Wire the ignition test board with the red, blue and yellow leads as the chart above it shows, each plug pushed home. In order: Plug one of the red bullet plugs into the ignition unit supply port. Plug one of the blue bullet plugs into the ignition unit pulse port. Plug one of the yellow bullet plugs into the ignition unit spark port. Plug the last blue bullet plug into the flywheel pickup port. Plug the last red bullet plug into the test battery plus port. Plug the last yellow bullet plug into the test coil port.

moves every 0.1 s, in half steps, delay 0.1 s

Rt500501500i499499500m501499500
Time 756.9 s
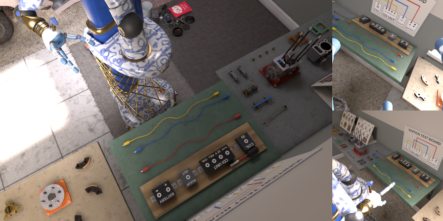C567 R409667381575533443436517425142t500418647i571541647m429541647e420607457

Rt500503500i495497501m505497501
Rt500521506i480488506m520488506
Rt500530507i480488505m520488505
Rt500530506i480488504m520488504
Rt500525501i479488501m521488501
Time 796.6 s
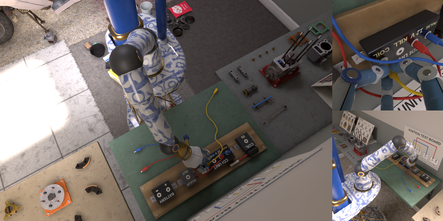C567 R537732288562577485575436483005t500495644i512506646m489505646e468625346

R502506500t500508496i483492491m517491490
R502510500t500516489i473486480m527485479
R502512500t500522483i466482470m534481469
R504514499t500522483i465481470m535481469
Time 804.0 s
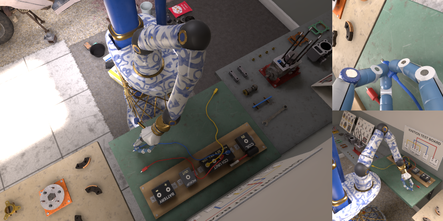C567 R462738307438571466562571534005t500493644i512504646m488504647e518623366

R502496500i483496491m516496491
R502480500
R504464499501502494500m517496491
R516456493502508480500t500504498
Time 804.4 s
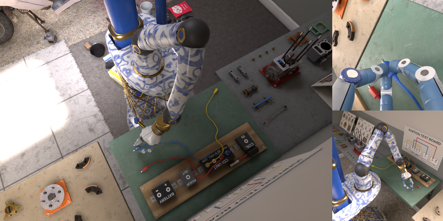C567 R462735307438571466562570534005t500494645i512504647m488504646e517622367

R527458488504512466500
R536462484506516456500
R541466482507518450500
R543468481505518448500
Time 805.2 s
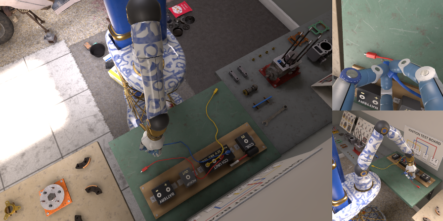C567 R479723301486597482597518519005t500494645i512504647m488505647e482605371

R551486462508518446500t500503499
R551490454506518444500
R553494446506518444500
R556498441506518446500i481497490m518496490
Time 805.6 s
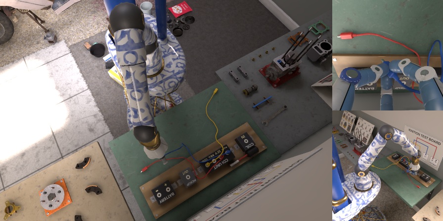C567 R490720293520597487598481505005t500494645i512504647m488505647e471607366

R559502437505518448500t500502499
R556506441505518452500
R553510446504516456500
R552516458502512464500
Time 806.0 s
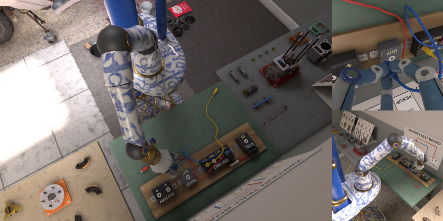C567 R503720281550586487586449492005t500494645i512505647m488505647e461616355

R550522468502510474500
R544524479502508482500t500501499m519496490
R536522487501504488500
R522514495499502494500
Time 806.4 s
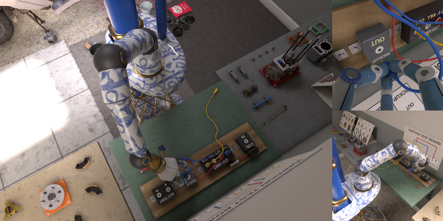C567 R513724275562577485575436487005t500493645i512505647m488505647e457625347

Rt500501500
hold
hold
hold
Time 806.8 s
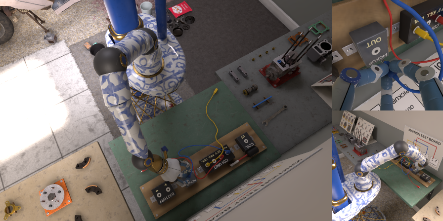C567 R515726275564575484574434486005t500493645i512505647m488505647e456627346

hold
hold
Rm519497490
hold
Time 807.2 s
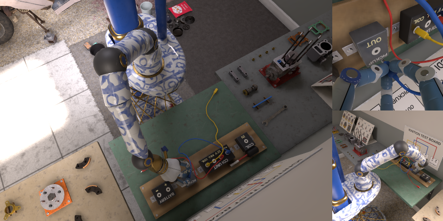C567 R515726275564575484574434486005t500493645i512505647m488505647e456627346

hold
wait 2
R500504502e504500499
R497510503e502502498
R497516505
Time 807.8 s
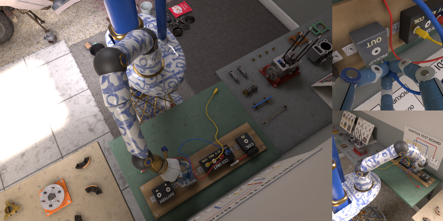C567 R515726275564575484574434486005t500493645i512505647m488505647e456627346

R497520505
R499516504
R500512500
R500510500
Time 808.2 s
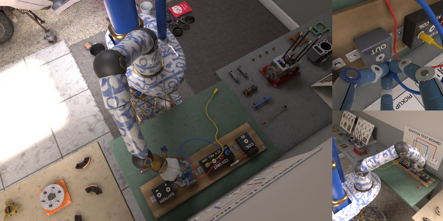C567 R515729276564575484574434486005t500493645i512505647m488505647e456629345

R500510500
R500508500
R500510500
hold
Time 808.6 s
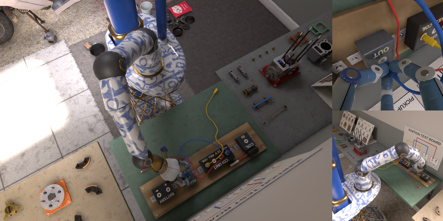C567 R514731276564575484574434487005t500493645i512505647m489505647e455630344

hold
hold
R502506500t500508496i470490480m529490480
R502508498t500518488i461484466m538483466
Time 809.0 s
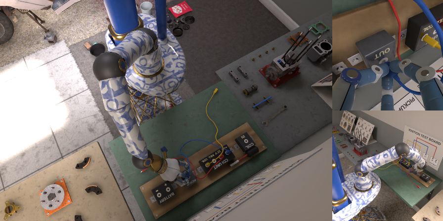C567 R514732276564575484574434487005t500494645i512505647m489506646e455630344

R504512499t500519487i460483462m540482463
R504514499t500517489i459483462
R504516499t500515490i461484465m539483464
R506518499m539483465
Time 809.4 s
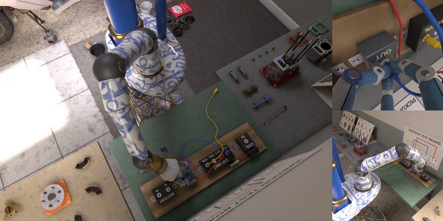C567 R514733276564575484574434487002t500497643i511505646m489506646e455631343

R506520499
R506518499
Rt500520484i464480468m536480468
hold
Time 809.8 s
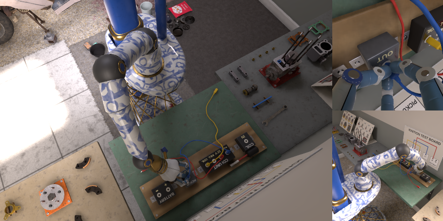C567 R514734276564575484574434487002t500498643i511506646m489506646e455632343

hold
hold
R504502501t500509494i479490487m521490487
R504494501t500500501i499500500m501500500
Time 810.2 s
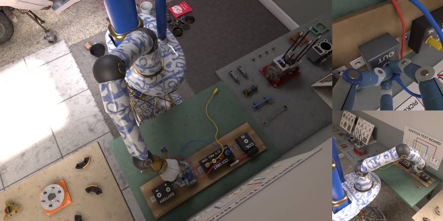C567 R514734276564575484574434487000t500499641i511504646m489504646e455632342

R502492500t500499500i501501500m500501500
R500492502t500498500m499501500
R496492501t500498499i501501499m500501499
R491488502t500497500i501502499m499502499
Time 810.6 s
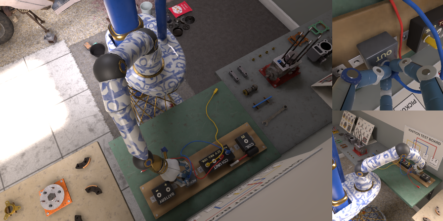C567 R514733276564575484574434487005t500497642i513505646m486505647e455631343

R480476506t500488502i507506500m494506499
R467460511t500485504m493507500
R447442517497498503500t500487504i505504501m495505501
R432432522495496511500t500492503m498502501
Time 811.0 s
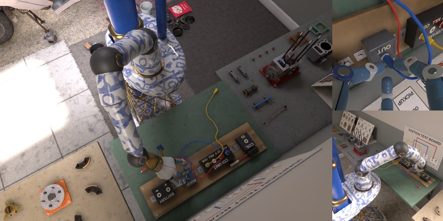C567 R509727277564576484574435487023t500484644i519510646m481510646e454628346

R431442534488490528500t500496501i500501500
R437464543482484543500t500497501i500501500
R446480547478480552500
R451488546477480556500
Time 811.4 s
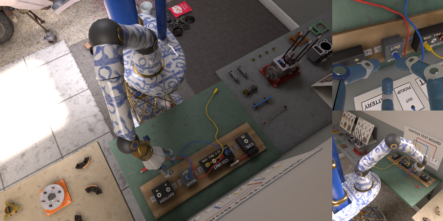C567 R495717285547586480588452499029t500478646i519511646m480511647e456614359

R458496542477480556500
R463500537479480557500
R469504530483480558500
R476508523487480559500
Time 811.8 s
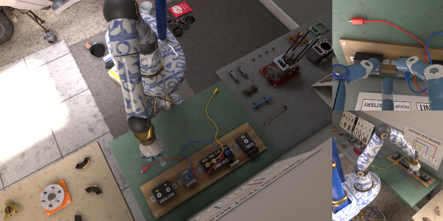C567 R485716293515594469598490517029t500478647i520511646m480511647e467604372

R484516515491480559500
R492522507493480560500
R498526498495480560500
R502530492497482561500
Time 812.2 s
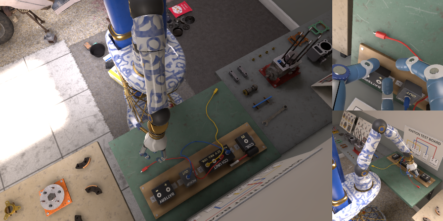C567 R481720295482591463590531531029t500478647i520511646m480511647e484604375

R501534488500484557500
R497538487499486551500e621562480
R489546483499488543500
R485550482500492535500
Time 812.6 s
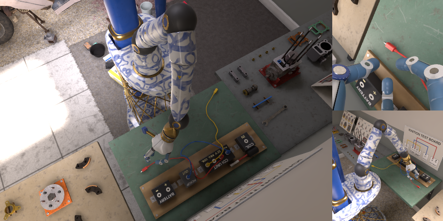C567 R479727292454579459569561540029t500478647i520511646m480511647e507613371

R483548484501494525500
R485542486500496516500
R490524492500498508500
hold
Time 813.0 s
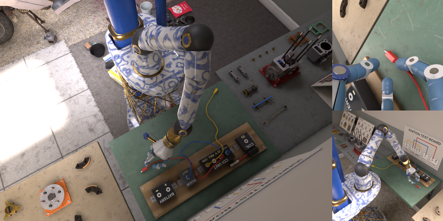C567 R476736289444571457557571543029t500478647i520511646m480511647e521626366

hold
hold
R488512491
R475522484
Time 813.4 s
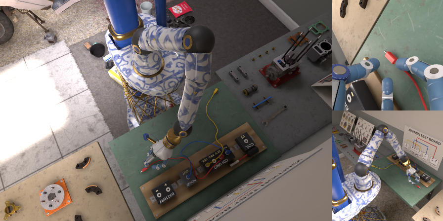C567 R476736289444571457556571543029t500478647i520511646m480511647e522627365

R473530482500502500500
R479528485
R486526491
R493520496
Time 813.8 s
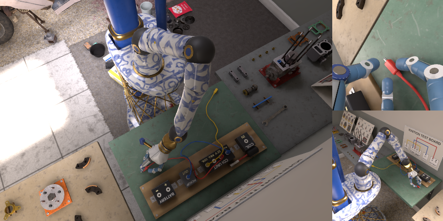C567 R471742285443571458557571542029t500478647i520511646m480511647e523633360

R498510500
hold
R500502500
hold
Rt500503500i498500501m503500500
Rt500506500i496499501m505499500
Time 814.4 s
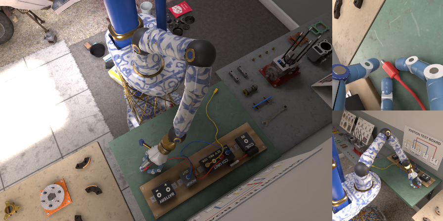C567 R470744285443571458557571542028t500478647i520510646m480510646e524636359

R500504500
Rt500506500i495498500m504498500
R500504500t500505500i495498500m504498500
Rt500505500i495499500m504498501
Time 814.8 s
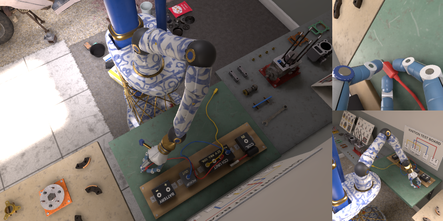C567 R470744285443571458557571542018t500484647i516507647m485508646e524636359

Rt500506500i495499500m504499501
Rt500506500i500502500m500502500
Rt500506500
Rt500502499i495499498m506499498
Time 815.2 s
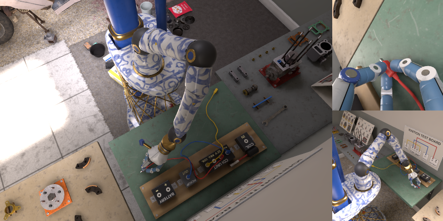C567 R470745285443571458557571542009t500490647i513506647m487506647e524636359

Rt500505496i489495495m511495495
R500498500
R500490500
R498484500t500505498i489496495m512495495
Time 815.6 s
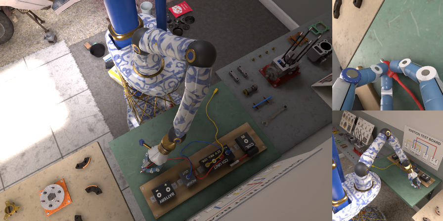C567 R470744285443571458557571542006t500493645i512505646m488505647e524636359

R498478500t500505498i487496494m513495494
R500474500t500505497i486495493m514494493
R502472500t500506497i485494492m515494492
R500482500i484494491m516493491
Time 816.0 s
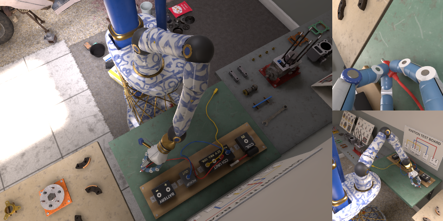C567 R470740285443571458557571542005t500494645i512505647m488505647e522632360

Rt500506497i483494491m517493491
hold
Rm517494491
R500496500i483495491
R500480498500500498500
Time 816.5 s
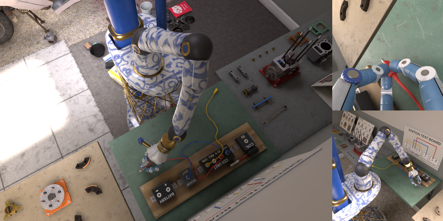C567 R470738285443571458557571542005t500494645i512505646m488505647e520630361

R502462498501502494500
R505454495504508480500
R510458492507514467500
R511462488508518457500
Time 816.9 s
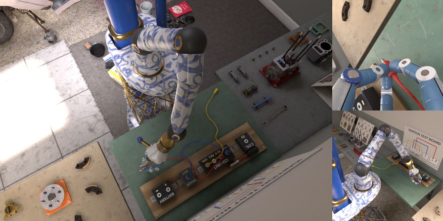C567 R471732285447574460562567542005t500494645i512505646m488505647e512623362

R513466489509520451500i483496491m517495491
R515468487509522449500
R514472485510522447500t500505497
R514476483510522447500
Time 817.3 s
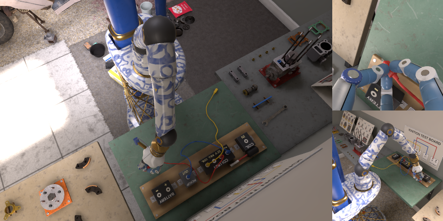C567 R474726283468590471585541534005t500494645i512505646m488505647e490613361

R513478480512520447500m518495490
R513482476512520447500
R512486474510522445500t500504498
R513490470510522445500i482496491
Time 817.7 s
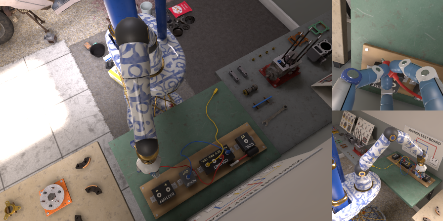C567 R478722280499598481597505522005t500495645i512505646m488505647e472613358

R512494464510522447500
R511498459510522447500
R512502457507520448500m518496490
R515506458507518452500t500503498
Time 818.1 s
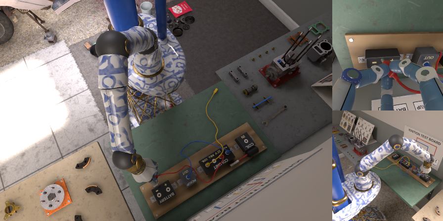C567 R481720273532594486595468505005t500494645i512505647m488505647e458620352

R518510463508518457500e458554470
R525516469506516464500t500503499
R532522474504512472500
R537524482502508480500
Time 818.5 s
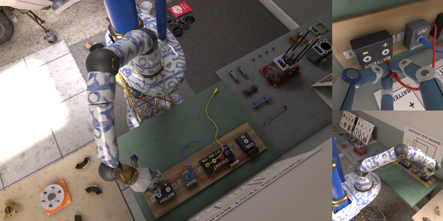C567 R486722266556581485581442492005t500494645i512505647m488505647e449630346

R533522489501504488500i481497490
R521514497501502494500
hold
Rt500502499m519495490
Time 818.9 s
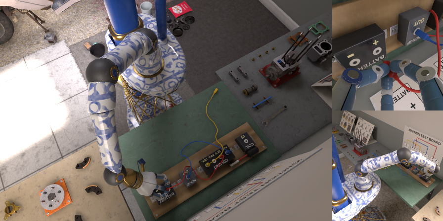C567 R493726263563576485575435488005t500494645i512505647m488506647e448636342

hold
hold
R500504500
R500510502m519496490
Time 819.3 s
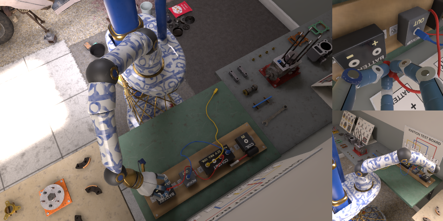C567 R493726263563576485575435488005t500494645i512506647m488506647e448636342

R500516502
R500518502t500501499
R500516502
R500510500
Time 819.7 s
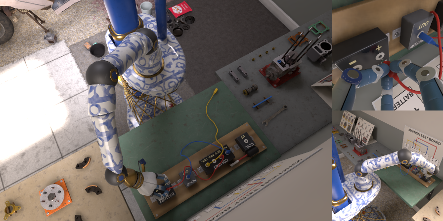C567 R493729263563576485575435488005t500494645i512505647m488506647e448637341

R500508500
R500508500
R500510500
R500512500
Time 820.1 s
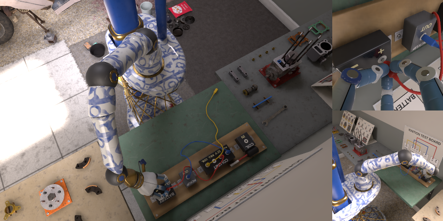C567 R493731263564576485575435488005t500494645i512506647m488506647e447639341

Rm519495489
hold
hold
R500506500t500509496i471490481m529490480
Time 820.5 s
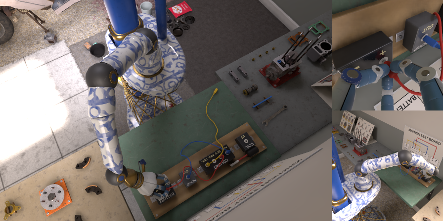C567 R493732263564576485575435488005t500494645i512506646m488506646e447639340

R502508498t500518489i462484467m538483467
R502512498t500519487i460482463m540482463
R504514499t500517488m540482463
R504516499i461483464
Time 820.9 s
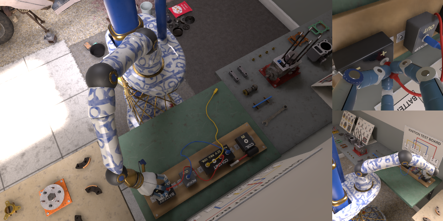C567 R492732263564575484575435488002t500498643i511506646m489506646e447640340

R506518499t500516490i461483466m540483464
R506520499t500515490m539483465
R506520499
R504516499
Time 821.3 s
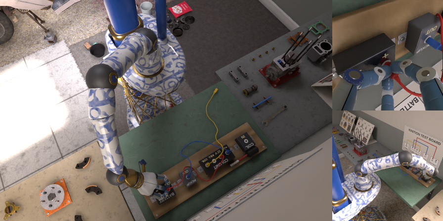C567 R493734263564575484575435488002t500498643i511506646m489506646e447640340

Rt500521483i465479468m536479468
hold
hold
R506500499t500509494i479490487m520491487
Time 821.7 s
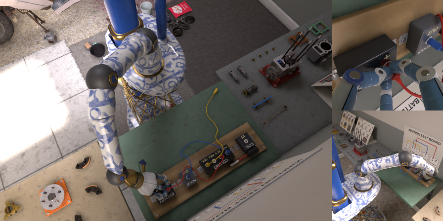C567 R492735263564576484575435488000t500503640i510503645m490499645e447641340

R504486499t500494504i501504501m499505501
R503486497t500487509i505507503m490509506
R500492500t500476511i512510504m486512506
R498492502t500473509i513511503m487512503
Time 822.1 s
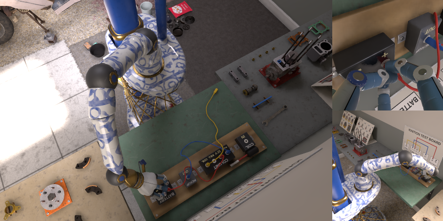C567 R492733263563576485575435488003t500506638i511499644m488499645e447640340

R491488502t500476507i507508501m493508501
R481476504t500488502i503505500m498506500
R468464507t500495500i500503500
R451446516
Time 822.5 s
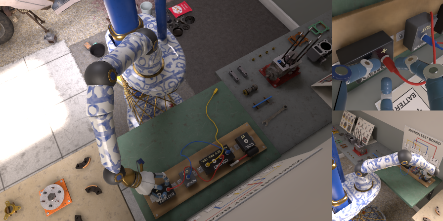C567 R490729264563576484575435488028t500478647i520510646m480510646e446638341

R441430528502502500500m500501500
R447430562515508499500
R462440596527514498500
R484454617535520500500
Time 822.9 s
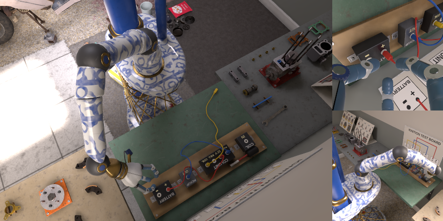C567 R479716273563577486574436480028t500478646i520511646m481511646e443628350

R501466623541524501500
R526480621546528504500
R544490614550530505500
R562500606552532507500
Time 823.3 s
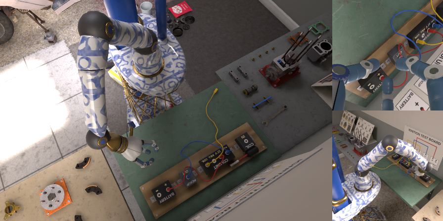C567 R481710298560580496568447449028t500478646i520511646m481511646e448613365

R570508598553532510500
R576512589553532512500
R579514585551532511500
R582516584549534511500
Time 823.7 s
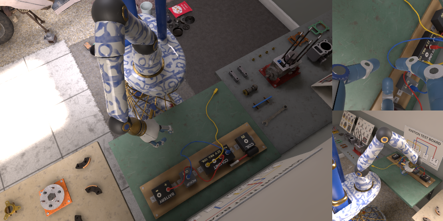C567 R495711318555583512554475420028t500478646i520511646m481511646e459606372

R584516584548534513500
R584518582548534515500
R584520582547532517500
R584520584547532521500
